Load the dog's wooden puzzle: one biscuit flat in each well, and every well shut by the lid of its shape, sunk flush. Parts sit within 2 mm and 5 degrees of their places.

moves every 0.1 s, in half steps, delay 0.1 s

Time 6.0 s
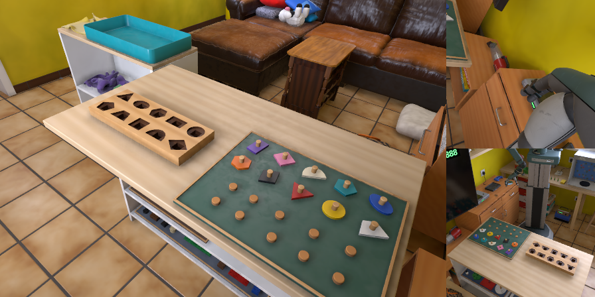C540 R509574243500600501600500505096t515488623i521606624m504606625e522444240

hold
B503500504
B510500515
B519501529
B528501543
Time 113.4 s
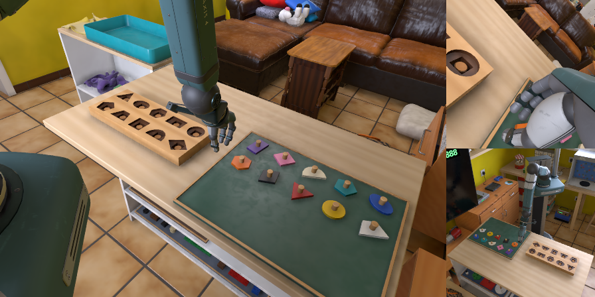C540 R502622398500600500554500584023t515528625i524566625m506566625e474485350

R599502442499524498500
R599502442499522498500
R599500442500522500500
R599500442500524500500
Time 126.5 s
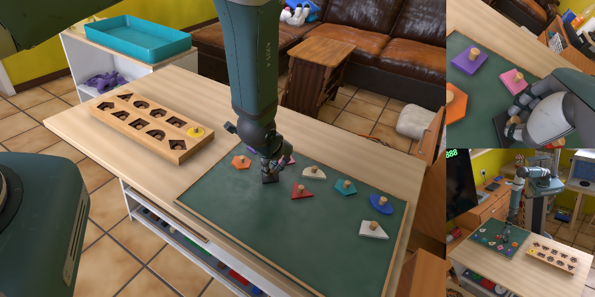C540 R534631384496600505578500562010t515534624i524559625m506560625e494496340

R497500503486472486500
R497500503487472484500
R496500502487470484500
R494500502489470483500
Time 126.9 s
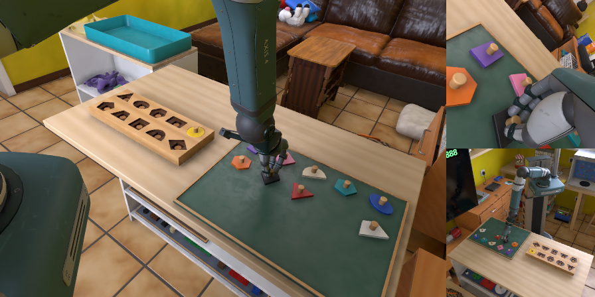C540 R534631384506600495565500576010t515534624i524559625m506560625e493495341

R494500502488472481500
R496502500490472480500
R496502500490472480500
R494502500492472480500
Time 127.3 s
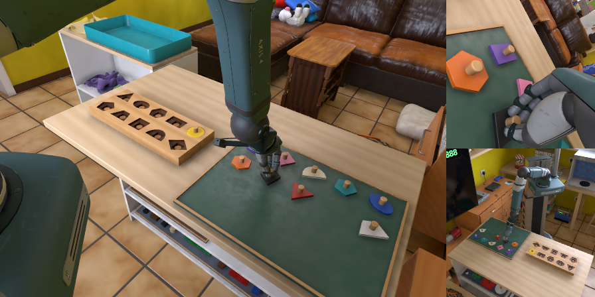C540 R534630384523597489544500590010t515534624i524559625m506561625e492496342

R494502500493474479500
R496502500494478481500
R497502499496484484500
R500500500498490490500
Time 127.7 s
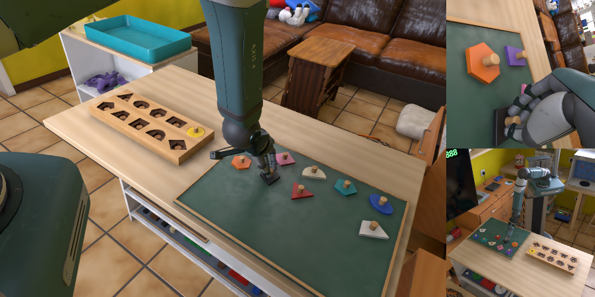C540 R533631384540591489526500597010t515534624i524559625m506561625e491497343

R500500500t500501500
Rt500499500i500501500m500501500
Rt500497500i500504500m500503500
Rt500494500i500506500m500505500
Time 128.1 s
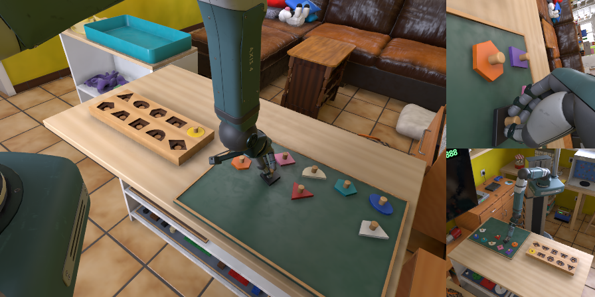C540 R533631384544589490522500598011t515534625i524559625m506561625e491497344

Rt500493500i500506500m500506500
Rt500495500m500503500
hold
R500498500501502502500
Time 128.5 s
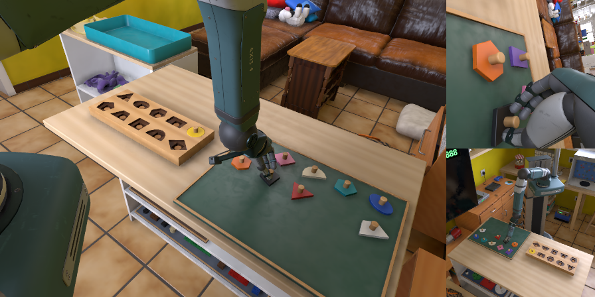C540 R533631384544589490522500598024t515527625i524566625m506567625e491497344

R503498501502510510500
R504498500505518517500
R504498500507526523500
R504498500508528525500
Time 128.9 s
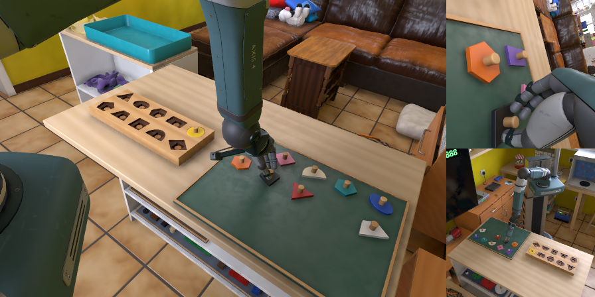C540 R533631384537592489529500596025t515527624i524566625m506567625e491496343

R504498500509528522500
R504498498511530521500
R504500498513530521500
R504500498512530519500
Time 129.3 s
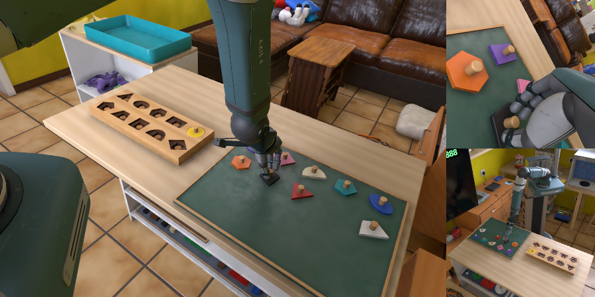C540 R534630384521597489546500589025t515527624i524566625m506567625e492495342

R504500498512530519500
R505500496514532518500
R505500496515532515500
R503500497517530515500
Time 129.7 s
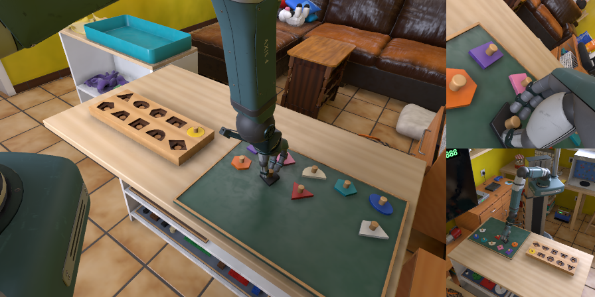C540 R534631384503600497568500573025t515527624i524566625m506567625e493495341

R501500497516530513500
R502500495518530512500
R502500495518530512500
R500500496517526510500
